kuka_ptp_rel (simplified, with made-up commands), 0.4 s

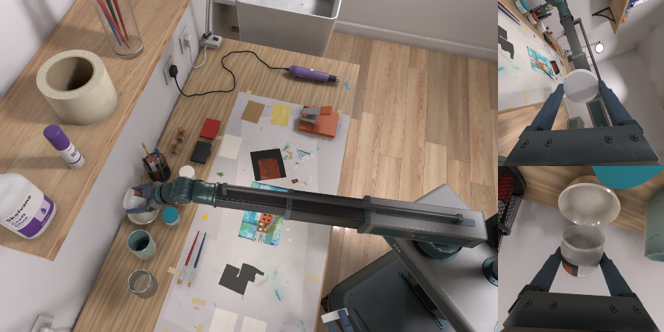R joints 38 199 189 0 -35 -6, 824 -776 108, 64 -50 -58, 56 82 -8, 66. L joints -9 59 43 90 -96 165, 487 -140 248, -26 -97 0, -25 7 97, 66. Torso joints 519. Camera 741 -158 1252, -25 -41 -88, -87 50 1

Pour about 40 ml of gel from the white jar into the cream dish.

R: PTP_REL {A1 -0.07, A2 0.8, A3 0.8, A4 -0.31, A5 -0.21, A6 10.29}
R: GRIP(56.2)
L: GRIP(55.6)
